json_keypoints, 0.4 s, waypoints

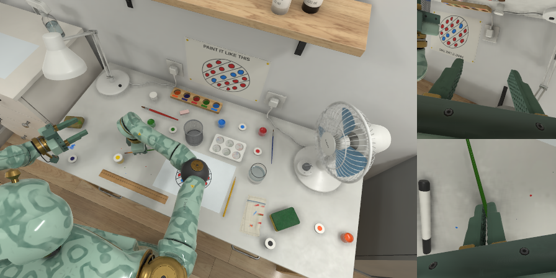R 543 28 779, -1 0 -100, -94 -35 1, 5. L 528 253 917, 81 -56 -18, 57 82 0, 64. Base. Camera 192 -323 1700, 45 9 -89, 22 -98 1
{"right": {"points": [544.1, 28.3, 898.8, 554.8, 32.4, 778.7, 531.7, 23.8, 778.9]}, "left": {"points": [431.1, 319.9, 939.0, 552.0, 287.5, 917.0, 504.3, 218.3, 916.9]}, "base": [0.0, 0.0, 0.000]}

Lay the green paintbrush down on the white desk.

{"right": {"points": [544.6, 26.9, 883.0, 563.6, 35.2, 763.0, 524.6, 20.6, 763.0]}, "left": {"points": [430.9, 319.8, 939.2, 551.8, 287.3, 917.2, 504.1, 218.2, 917.1]}, "base": [-0.1, -0.1, 0.000]}
